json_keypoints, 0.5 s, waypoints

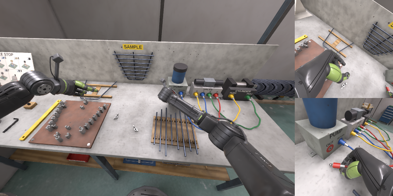R 644 -103 14, 38 16 -91, 33 -94 -3, 0, tips 15 36 124, 16 57 124, 7 44 71, -10 40 63, -21 39 56. L 513 332 200, 39 -69 -61, -66 -67 34, 14, tips 15 -26 125, 15 -67 125, 7 -43 74, -10 -40 66, -21 -39 60. Base. Camera 104 11 553, 72 7 -69, 10 -99 0
{"right": {"points": [598.8, -121.9, 123.3, 641.0, -93.1, 14.3, 647.7, -112.0, 13.7], "thumb": [15.2, 35.7, 123.6], "index": [16.2, 57.2, 124.2], "middle": [6.7, 44.0, 71.4], "ring": [-9.8, 40.3, 62.6], "little": [-20.9, 38.9, 56.5]}, "left": {"points": [466.4, 414.7, 272.8, 501.7, 320.1, 205.7, 524.2, 343.0, 193.9], "thumb": [14.8, -25.9, 124.7], "index": [15.0, -67.2, 125.1], "middle": [6.6, -43.0, 74.2], "ring": [-9.6, -39.8, 66.4], "little": [-21.0, -39.3, 59.5]}, "base": [0.0, 0.0, 0.000]}

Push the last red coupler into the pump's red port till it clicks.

{"right": {"points": [597.5, -123.3, 141.8, 639.8, -94.4, 32.9, 646.2, -113.7, 32.2], "thumb": [16.7, 46.3, 120.4], "index": [17.1, 47.9, 121.5], "middle": [6.8, 44.1, 66.4], "ring": [-9.7, 41.3, 57.7], "little": [-20.6, 39.7, 52.6]}, "left": {"points": [466.8, 414.5, 272.8, 502.1, 319.9, 205.7, 524.6, 342.9, 193.9], "thumb": [14.6, -26.0, 124.7], "index": [14.8, -67.0, 125.0], "middle": [6.6, -43.1, 74.5], "ring": [-9.6, -39.7, 66.3], "little": [-21.7, -39.5, 59.0]}, "base": [-0.2, -0.1, -0.001]}
